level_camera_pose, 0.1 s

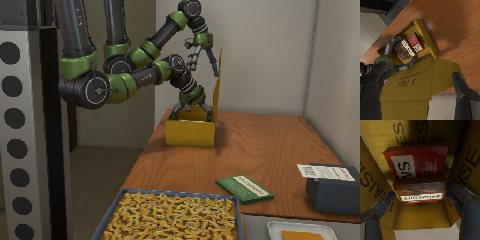R 56 366 1323, 5 91 40, -99 1 12, 102, tips 0 -59 145, 12 60 147, -12 60 147. L 98 196 1433, 6 94 -35, 70 21 68, 126, tips 0 75 146, 12 -74 147, -12 -74 146. Base. Camera 419, 1 26 96, 100 -3 0
R514592581505591540401501512102t500500500i500500500m500500500 L524549608506594465570521568126t500500500i500500500m500500500 B500500500

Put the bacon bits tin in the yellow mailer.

R514589581505591540401501512104t500498500m500499500 Lt500499500
